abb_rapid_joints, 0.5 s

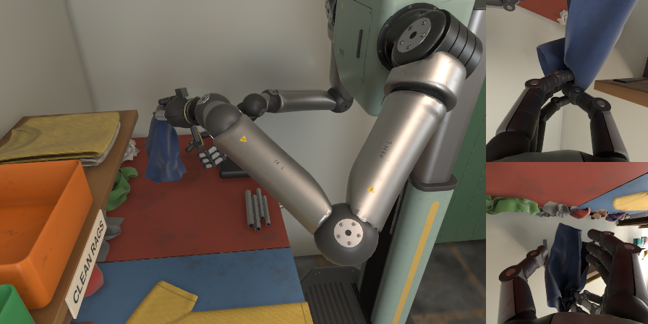R joints -13 19 -12 124 -25 -32 -69, 523 -75 967, 77 52 -37, -56 83 -1, 63, tips 0 -41 145, 23 40 147, 0 40 147, -23 39 147. L joints 34 35 -35 118 -42 -21 -26, 587 -18 1133, 54 -78 -31, 82 57 -1, 0, tips 0 2 143, 23 2 143, 0 -13 148, -23 2 143. Torso joints 811. Base. Camera 444 830 1511, -5 -84 -54, -100 7 -3
T_ROB_R: MoveAbsJ [-13.4,18.5,-11.8,123.7,-25.2,-31.5,-68.6], vmax, fine, tool0;
T_ROB_R: g_MoveTo 62.6;
T_ROB_R: Set_thumb [0.0,-40.5,145.1];
T_ROB_R: Set_index [23.0,40.3,146.9];
T_ROB_R: Set_middle [0.0,39.8,146.8];
T_ROB_R: Set_ring [-23.0,39.4,146.7];
T_ROB_L: MoveAbsJ [34.3,35.4,-35.3,117.5,-42.2,-21.4,-26.4], vmax, fine, tool0;
T_ROB_L: g_MoveTo 0.0;
T_ROB_L: Set_thumb [0.0,2.0,142.8];
T_ROB_L: Set_index [23.0,2.5,143.3];
T_ROB_L: Set_middle [0.0,-13.0,148.3];
T_ROB_L: Set_ring [-23.0,2.1,142.5];
Set_torso [811.4];
Set_base [0.0,0.0,0.0];

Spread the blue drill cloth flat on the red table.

T_ROB_R: MoveAbsJ [-10.5,16.8,-14.5,122.4,-25.2,-33.6,-69.4], vmax, fine, tool0;
T_ROB_R: g_MoveTo 50.6;
T_ROB_R: Set_thumb [0.0,-34.7,145.2];
T_ROB_R: Set_index [23.0,33.9,146.9];
T_ROB_R: Set_middle [0.0,33.3,146.8];
T_ROB_R: Set_ring [-23.0,33.1,146.7];
T_ROB_L: Set_thumb [0.0,-9.2,136.6];
T_ROB_L: Set_index [23.0,2.6,143.3];
T_ROB_L: Set_middle [0.0,3.3,142.1];
T_ROB_L: Set_ring [-23.0,2.2,142.4];
Set_base [0.1,0.0,0.0];
